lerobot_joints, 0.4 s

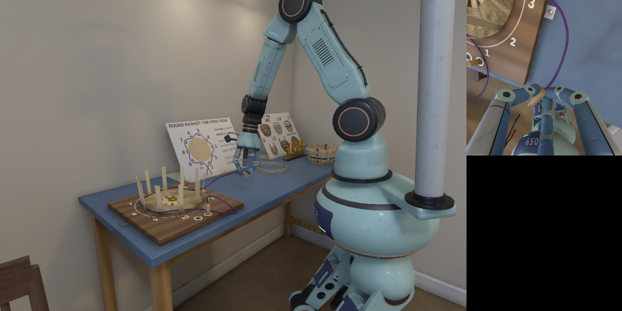R joints 40 19 131 36 29 75, 296 -199 911, 14 15 -98, -82 -53 -20, 7, tips 0 -15 147, 7 7 144, -4 9 143. Torso joints 283. Base. Camera 349 749 1198, -1 -97 -23, -100 1 0
{"j1.pos": 40.3, "j2.pos": 18.7, "j3.pos": 130.6, "j4.pos": 35.5, "j5.pos": 29.1, "j6.pos": 74.8, "grip.pos": 5, "thumb_x.pos": 0.0, "thumb_y.pos": -15.4, "thumb_z.pos": 146.7, "index_x.pos": 6.7, "index_y.pos": 7.2, "index_z.pos": 144.0, "middle_x.pos": -4.2, "middle_y.pos": 8.7, "middle_z.pos": 142.7, "t1.pos": 282.7, "forward.pos": 0.0, "left.pos": 0.0, "turn_left.pos": 0.0}

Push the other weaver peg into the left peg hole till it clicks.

{"j1.pos": 44.4, "j2.pos": 20.9, "j3.pos": 123.7, "j4.pos": 43.3, "j5.pos": 40.4, "j6.pos": 93.7, "grip.pos": 15, "thumb_x.pos": 0.0, "thumb_y.pos": 13.0, "thumb_z.pos": 129.1, "index_x.pos": -19.6, "index_y.pos": -11.4, "index_z.pos": 120.7, "middle_x.pos": 18.2, "middle_y.pos": -10.2, "middle_z.pos": 121.9, "t1.pos": 282.6, "forward.pos": 0.1, "left.pos": 0.1, "turn_left.pos": 0.0}
